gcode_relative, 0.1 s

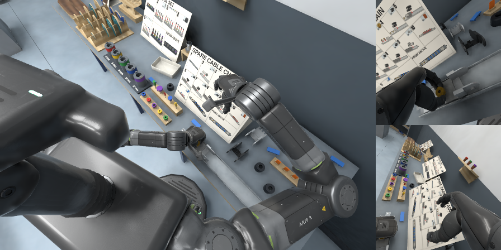R 408 -78 331, 14 11 -98, 76 63 17, 76, tips 15 1 124, 24 92 126, 7 92 125, -10 41 66, -22 39 60. L 330 -28 32, 0 0 -100, -97 24 0, 20, tips 17 -28 124, 24 -63 125, 6 -63 125, -10 -40 64, -21 -39 58. Base. Camera 48 -163 817, 39 25 -88, 49 -87 -3

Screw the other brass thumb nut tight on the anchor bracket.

T1 G91 G1 X0.1 Y0.3 Z0.0 A0.0 B0.0 C0.0 S76.6
T2 G91 G1 X0.3 Y0.0 Z-0.1 A0.1 B0.0 C-3.9 S4.0
T2 M100 (thumb) -0.4 -2.4 -1.5
T2 M100 (index) -0.5 1.8 -0.7
T2 M100 (middle) -0.2 1.3 -0.6
T2 M100 (ring) 0.0 0.0 -1.5
